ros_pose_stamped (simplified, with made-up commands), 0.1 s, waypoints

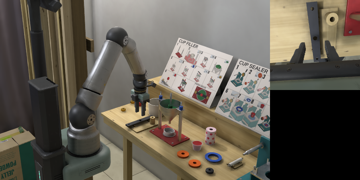R 495 180 79, 0 -1 -100, -1 -100 1, 46. Camera -679 -1346 1075, 55 73 -41, 80 -60 0
pose: {position: {x: 0.4948, y: 0.1799, z: 0.0791}, orientation: {x: 1.000, y: -0.003, z: 0.000, w: 0.007}}
gripper: {position: 0.0461}

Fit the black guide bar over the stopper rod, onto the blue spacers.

pose: {position: {x: 0.4948, y: 0.1787, z: 0.0759}, orientation: {x: 1.000, y: -0.003, z: 0.000, w: 0.007}}
